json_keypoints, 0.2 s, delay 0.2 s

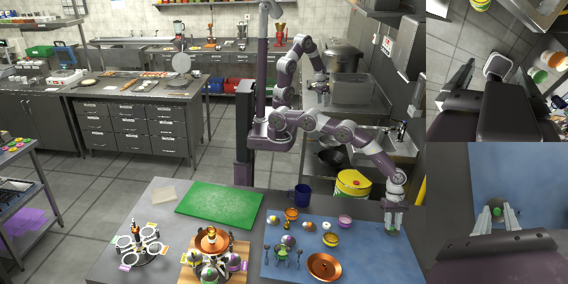R 569 -504 42, 6 -34 -94, -99 -16 -1, 29. L 318 388 233, 18 -11 -98, 32 -93 16, 94. Base. Camera 87 -1599 1041, -23 84 -50, 97 24 -5
{"right": {"points": [562.3, -464.0, 154.7, 593.7, -500.5, 42.0, 545.2, -508.4, 41.8]}, "left": {"points": [295.9, 400.2, 350.7, 336.5, 334.4, 242.7, 299.6, 440.6, 224.2]}, "base": [0.0, 0.0, 0.000]}

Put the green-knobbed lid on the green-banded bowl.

{"right": {"points": [562.7, -464.3, 151.8, 593.7, -501.0, 39.2, 545.1, -508.5, 39.0]}, "left": {"points": [295.8, 400.1, 350.6, 336.6, 334.3, 242.6, 299.7, 440.6, 224.2]}, "base": [0.1, 0.0, 0.000]}
